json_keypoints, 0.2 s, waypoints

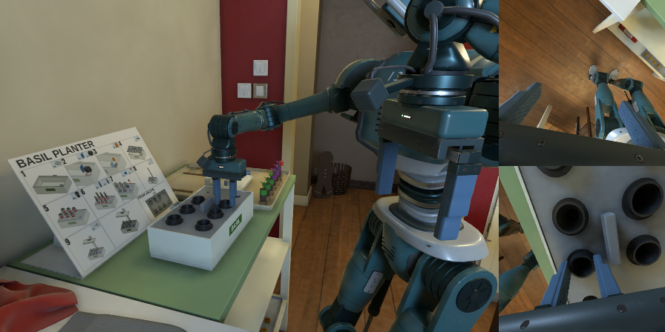R 461 -142 99, 0 0 -100, 90 -44 0, 34. L 253 330 293, 0 -1 -100, 0 -100 1, 110. Base. Camera 490 643 447, -12 -95 -30, -99 12 0
{"right": {"points": [460.6, -142.3, 219.4, 436.2, -130.5, 99.4, 484.8, -154.3, 99.4]}, "left": {"points": [253.0, 330.7, 412.9, 252.8, 264.5, 293.6, 252.8, 394.5, 292.3]}, "base": [0.0, 0.0, 0.000]}

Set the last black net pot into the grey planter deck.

{"right": {"points": [460.2, -142.2, 219.2, 431.1, -128.0, 99.1, 489.8, -156.8, 99.3]}, "left": {"points": [252.9, 329.4, 413.0, 252.8, 264.5, 292.9, 252.8, 394.5, 293.0]}, "base": [0.4, 0.0, 0.000]}
